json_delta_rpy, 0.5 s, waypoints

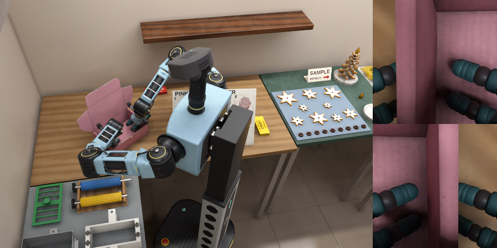R 463 -165 9, 34 -21 -92, -25 -96 13, 28, tips 19 -22 109, 19 22 109, -19 23 109, -19 -22 109. L 518 57 4, 40 1 -92, -23 -97 -11, 28, tips 19 22 109, 19 -22 109, -19 -22 109, -19 19 106. Base. Camera -310 832 1351, 29 -61 -73, -89 -46 3

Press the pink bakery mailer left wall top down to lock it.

{"right": {"position": {"x": -0.6, "y": -2.0, "z": 2.8}, "rotation": {"roll": 1.1, "pitch": 1.1, "yaw": 0.5}, "grip": 0.26, "thumb": {"thumb_x": 0.0, "thumb_y": 0.1, "thumb_z": 0.1}, "index": {"index_x": 0.0, "index_y": 0.5, "index_z": -0.2}, "middle": {"middle_x": 0.0, "middle_y": -0.1, "middle_z": 0.1}, "ring": {"ring_x": 0.0, "ring_y": 0.1, "ring_z": 0.1}}, "left": {"position": {"x": 0.9, "y": 5.6, "z": 7.2}, "rotation": {"roll": 0.4, "pitch": 3.0, "yaw": -0.5}, "thumb": {"thumb_x": 0.0, "thumb_y": 0.1, "thumb_z": 0.0}, "index": {"index_x": 0.0, "index_y": 0.6, "index_z": -0.6}, "middle": {"middle_x": 0.0, "middle_y": -0.3, "middle_z": -0.5}, "ring": {"ring_x": 0.0, "ring_y": 9.6, "ring_z": 9.2}}, "base": {"forward": 0.0, "left": 0.1, "turn_left": 0.0}}
